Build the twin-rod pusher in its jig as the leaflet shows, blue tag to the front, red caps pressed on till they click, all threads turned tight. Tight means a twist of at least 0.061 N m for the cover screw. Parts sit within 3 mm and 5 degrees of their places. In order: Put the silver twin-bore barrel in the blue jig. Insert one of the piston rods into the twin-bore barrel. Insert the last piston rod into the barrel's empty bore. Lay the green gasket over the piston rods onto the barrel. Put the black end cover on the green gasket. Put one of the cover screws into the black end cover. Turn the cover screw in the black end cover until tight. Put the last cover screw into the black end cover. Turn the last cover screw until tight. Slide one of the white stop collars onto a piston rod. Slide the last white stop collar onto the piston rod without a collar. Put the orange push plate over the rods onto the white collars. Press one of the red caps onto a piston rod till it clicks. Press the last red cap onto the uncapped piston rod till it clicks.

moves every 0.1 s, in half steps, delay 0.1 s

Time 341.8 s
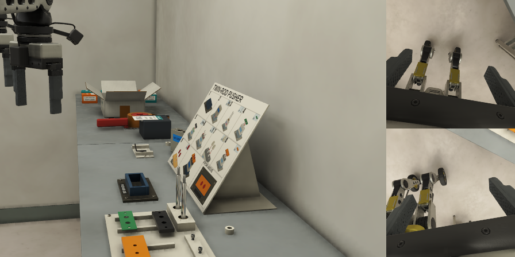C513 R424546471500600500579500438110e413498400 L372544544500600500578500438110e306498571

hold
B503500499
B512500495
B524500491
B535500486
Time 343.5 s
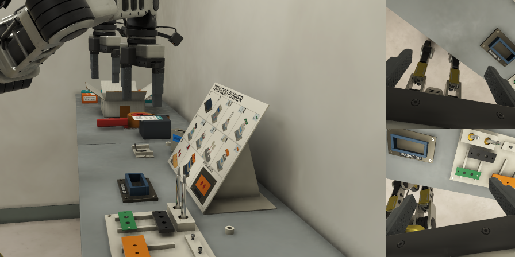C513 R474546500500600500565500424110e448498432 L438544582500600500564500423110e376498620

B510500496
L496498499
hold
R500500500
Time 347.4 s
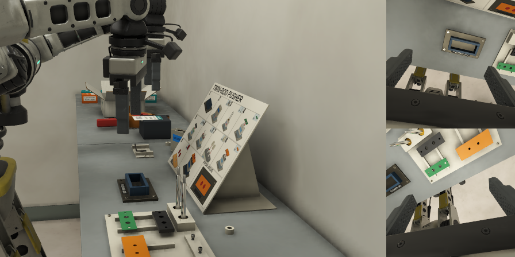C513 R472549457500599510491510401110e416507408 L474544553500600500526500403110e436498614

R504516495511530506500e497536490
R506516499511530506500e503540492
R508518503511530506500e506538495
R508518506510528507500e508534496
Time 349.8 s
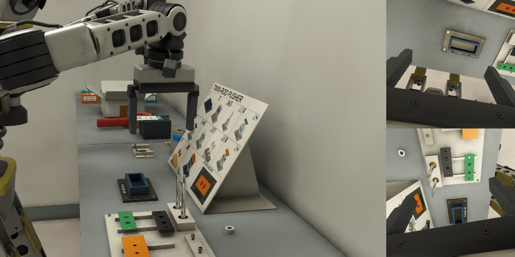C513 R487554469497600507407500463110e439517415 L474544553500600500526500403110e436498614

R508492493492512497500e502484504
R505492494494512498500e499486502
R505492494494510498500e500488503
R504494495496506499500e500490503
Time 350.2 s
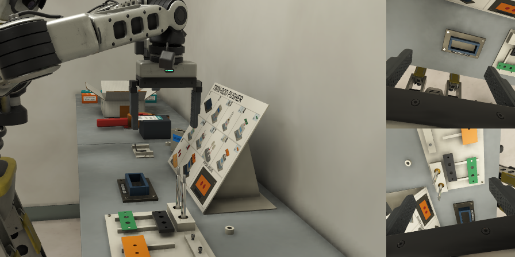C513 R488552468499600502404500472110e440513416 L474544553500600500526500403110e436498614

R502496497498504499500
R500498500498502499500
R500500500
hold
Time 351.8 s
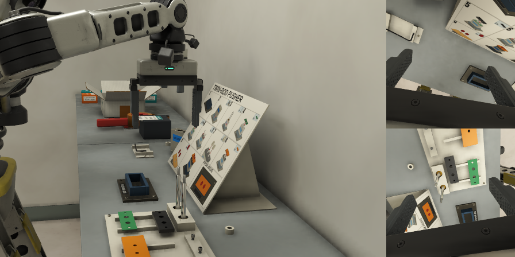C513 R488552468500600500403500474110e440512416 L486552598500600500547500412110e426506634

L527560593500486500500
L525568587500486500500
L522574577501486498500
L516576558501486498500
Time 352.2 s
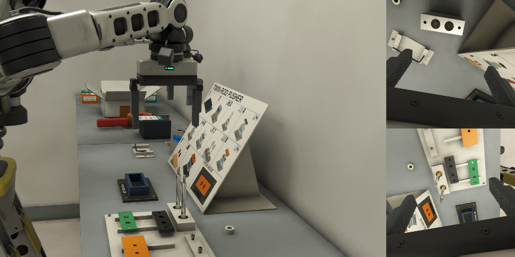C513 R488552468500600500403500474110e440512416 L492566617500600500557500418110e423513639

L513572540500488500500
L507564520
L504552508
L500528503
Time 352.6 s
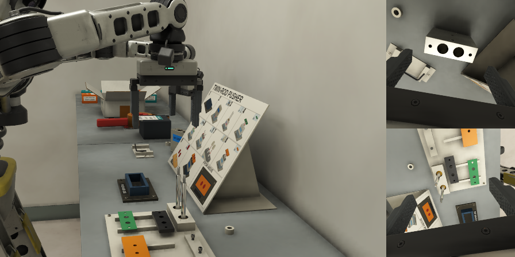C513 R488552468500600500403500474110e440512416 L494581625500600500562500421110e424521640

L500508500
hold
hold
hold
L500518500
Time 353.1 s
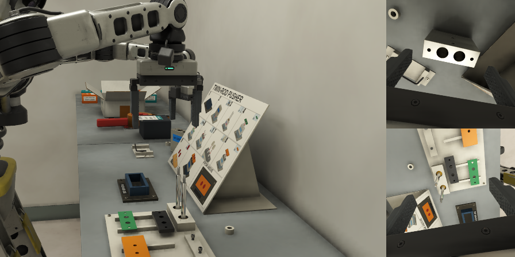C513 R488552468500600500403500474110e440512416 L494583625500600500562500421110e424523640

L501538498
L502550501
L502550501
L500542500
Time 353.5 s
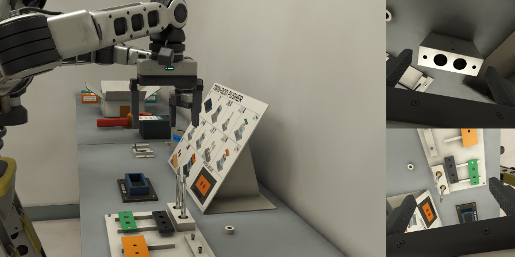C513 R488552468500600500403500474110e440512416 L494591625500600500562500421110e424526640

L500532500501500498500
L500518500
L500506500500500500460
L500500500500500500460
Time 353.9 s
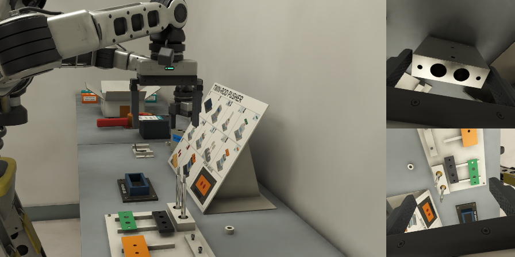C513 R488552468500600500403500474110e440512416 L494597625500600500562500421107e425529640

L500498500500500500460
L500498500500500500490
L500498500500500500490
L500498500500500500490
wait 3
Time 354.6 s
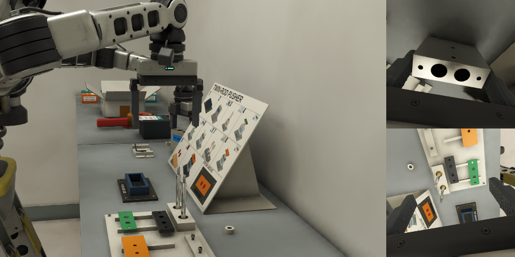C513 R488552468500600500403500474110e440512416 L494597625500600500562500421096e425529640

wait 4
L500496500
hold
hold
L494474498
L485452493e490468510
L465444481
L443446466
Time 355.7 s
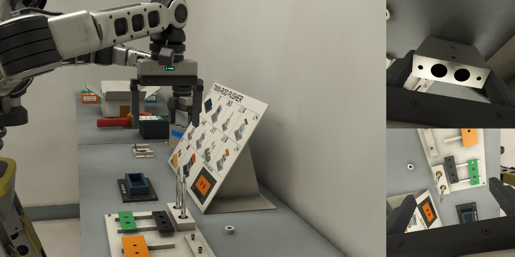C513 R489552468500600500403500474110e440512416 L492591624500600500562500421096e423526641

L427448447
L423452426
L426462409502504501500
L436468399500508500500
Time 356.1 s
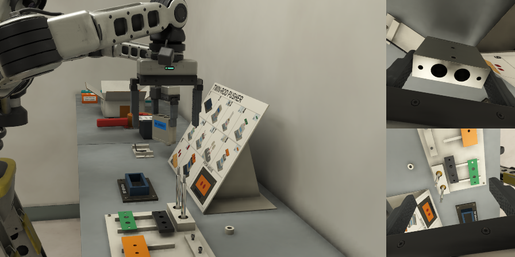C513 R488552468500600500403500474110e440512416 L477581611501600500562500421096e415520647

L446474389499514502500
L456480383499518502500
L465486378500522500500e552482454
L473488377500522500500e561484443
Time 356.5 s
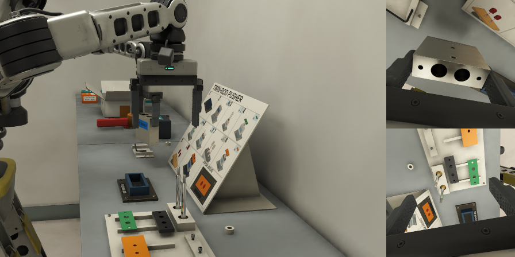C513 R488552468500600500403500474110e440512416 L466577588500600501553501415096e419517644

L485494375499520502500e567488428
L492500376499520502500e567492415
L501504377498520499500
L507508382498520499500
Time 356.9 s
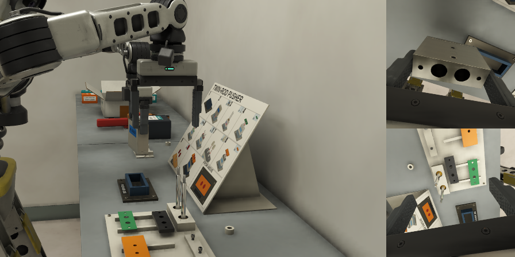C513 R489552468500600500403500474110e440512416 L463577561500600501539501408096e433514629

L513518397500518500500
L517526415500516500500
L516532447498510499500
L511532473
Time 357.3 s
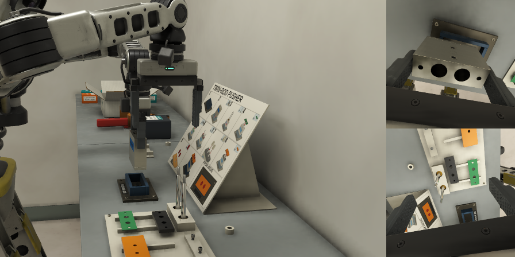C513 R489552467500600500403500474110e440512416 L466581540500600501526501404096e443517609

L504520491
hold
hold
hold
hold
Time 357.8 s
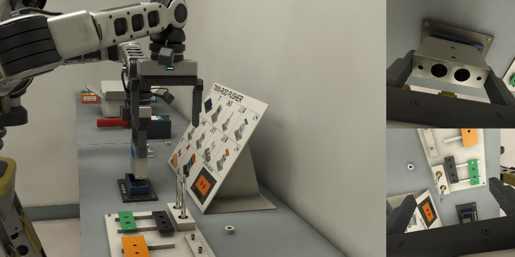C513 R488552468500600500403500474110e440512416 L467585538500600500526500403096e445520606

hold
L497500488
L493504477500502500500
L493508480
L498510493
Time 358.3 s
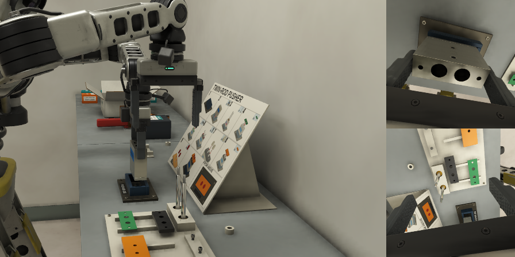C513 R488552468500600500403500474110e440512416 L466586536500600500526500403096e445520604

L500506500
hold
hold
hold
hold
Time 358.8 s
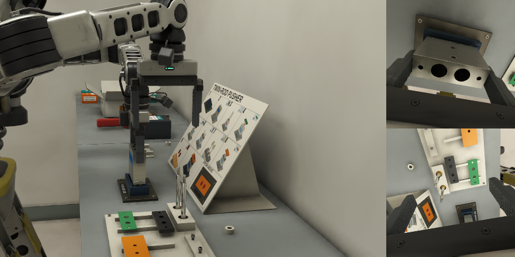C513 R488552468500600500403500474110e440512416 L466588535500600500525500403096e445521603

L498498499
L498504499
L498508499
L500508500
L500506500
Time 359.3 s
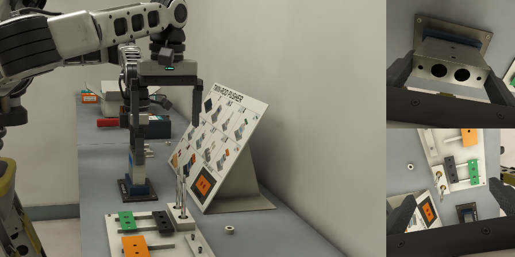C513 R489552468500600500403500474110e440512416 L466590534500600500525500403096e446522603

L500508500
L500508500
L500508500
L500508500
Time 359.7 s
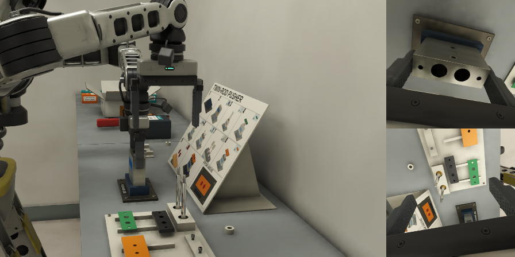C513 R489552468500600500403500474110e440512416 L466592534500600500525500403096e446523602

L500508500
L500508500
L500506500
L500502500
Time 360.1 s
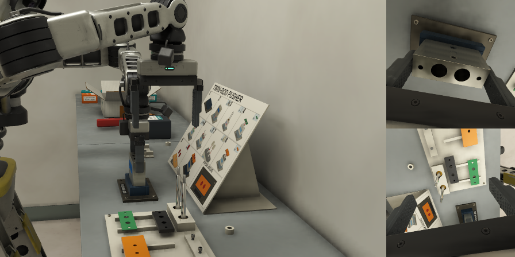C513 R488552468500600500403500474110e440512416 L466595534500600500525500403096e446525602

L500502500500500500514
hold
hold
hold
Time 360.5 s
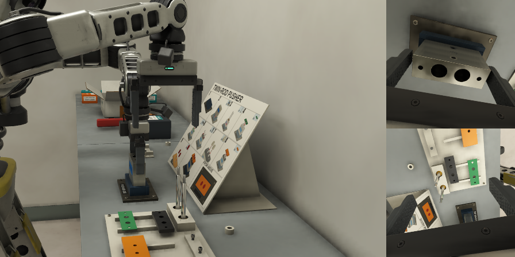C513 R488552468500600500403500474110e440512416 L466595534500600500525500403110e446525602

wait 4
L500502500
hold
hold
hold
R505498519500500500491 L497476500
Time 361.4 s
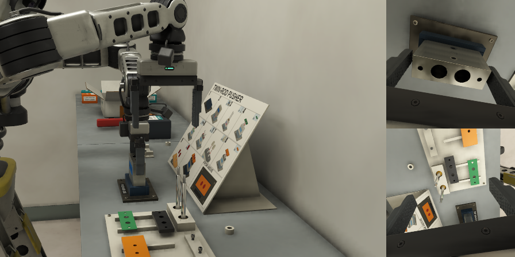C513 R488552468500600500403500474110e440512416 L466595534500600500525500403110e446525602

R511500541500500500460 L498452503500496500500
R516520562500500500461 L498440519500482500500
R518544572500500500464 L494442538500468500500
R519562575e547482544 L489448567500454500500e474460563
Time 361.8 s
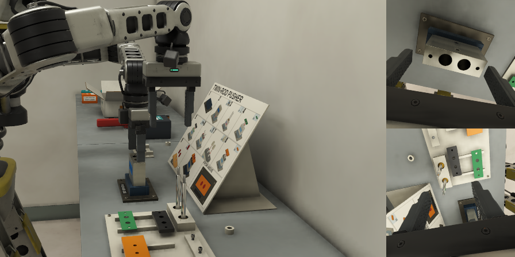C513 R491555477500600500403500474047e445509420 L465585537500600500534500406110e445521604

R517570571 L484456593500444500500
R513572555 L480468608500438500500
R509570537 L481476611500438500500
R505558519 L481480611502438501500
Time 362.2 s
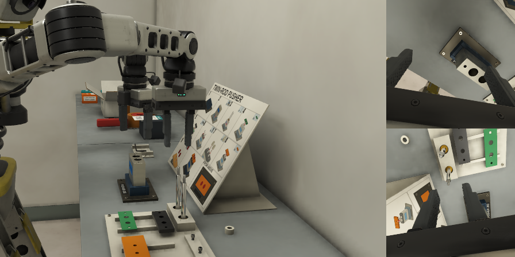C513 R494569491500600499403500474036e455507430 L462577557501600500569499428110e437514621

R503546510 L480484613502438501500
R500526503 L478488614500438503500e421496581
L481492614499438502500e414496573
L481496614500438500500
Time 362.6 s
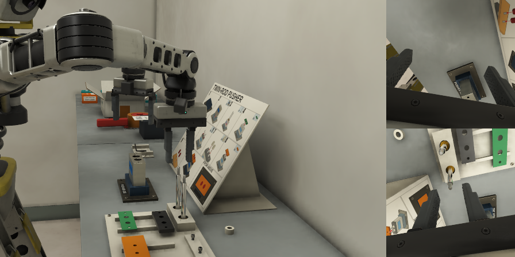C513 R495578493500600500403500474036e458510432 L457574582500600500594500467110e421512640

L480500613502438501500
L480506608502442501500
L484514601500446500500
L487526580502462501500
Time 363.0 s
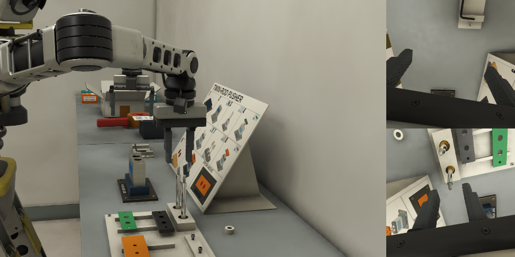C513 R495578493500600500403500474036e458510432 L453574605500600500599500511110e402515653

L490532556503478500500
L495522529
L498508509500498500500
hold
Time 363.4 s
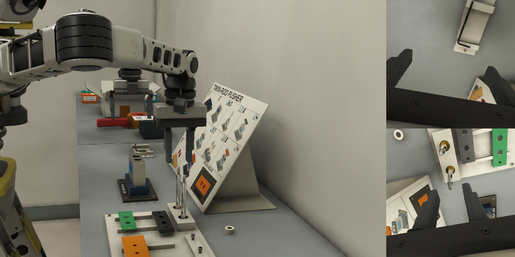C513 R495577493500600500403500474036e458510432 L451579616500600500597500526110e393519657

L501500498
hold
hold
R500528503500500500486
R501554506e510510507
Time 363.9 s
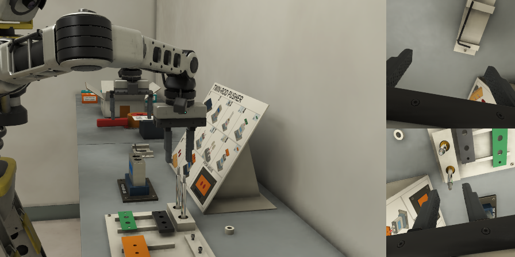C513 R495578493500600500403500474036e458510432 L451579615500600500597500526110e393519657

R500560503
R502546501
R500526500
R500508500500500500478
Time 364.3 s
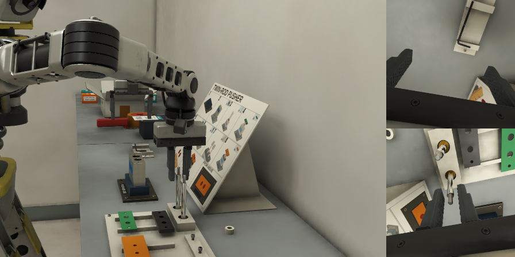C513 R495589493500600500403500474022e460513434 L451579615500600500597500526110e393519657

hold
hold
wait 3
R500478500
R499456502
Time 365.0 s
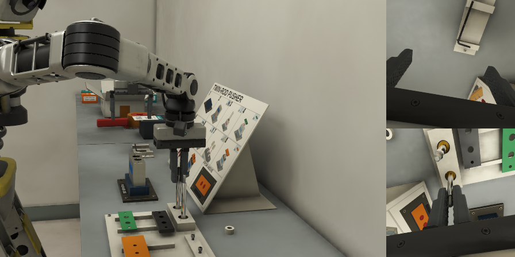C513 R495589493500600500403500474009e460513434 L451579615500600500597500526110e393519657

R494442508
R489436517
R475432539
R461432561e509458532
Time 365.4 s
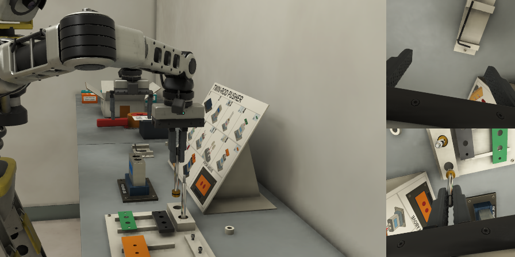C513 R493576496500600500403500474009e459510433 L451579615500600500597500526110e393519657

R451440578e515452547
R443450588
R440460592
R440468592
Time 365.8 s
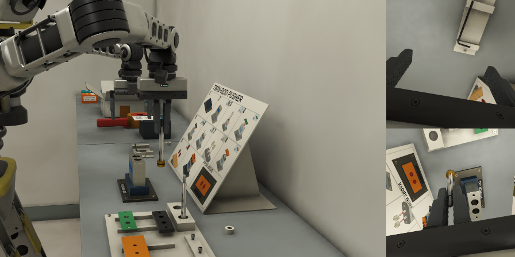C513 R482564513500600499403500474009e462501443 L451579615500600500597500526110e393519657

R441478591e517466576
R443488588e513470578
R451504574e512482570
R463518555e510494556
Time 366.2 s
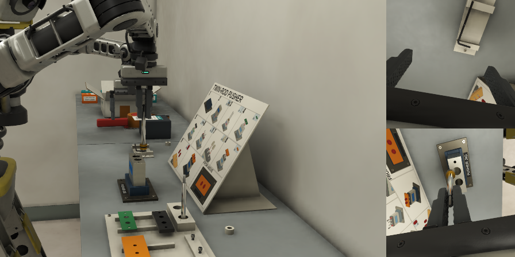C513 R469560532500600499403500474009e466493459 L451579615500600500597500526110e393519657

R479528531
R492532514
R499520504
hold
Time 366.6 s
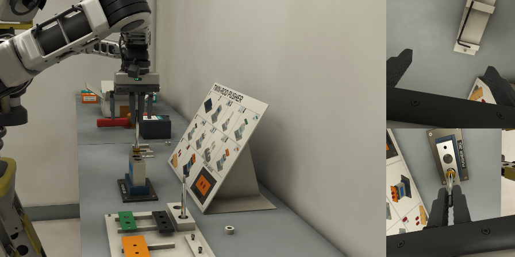C513 R465566538500600500403500474009e468494468 L451579615500600500597500526110e393519657

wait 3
R500502500
R497506500
R497516500
R500524500
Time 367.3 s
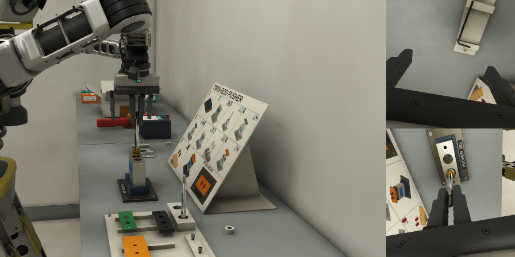C513 R465567538500600500403500474009e468494468 L451579615500600500597500526110e393519657

R501540498
R500554500
R500560500
R500558500
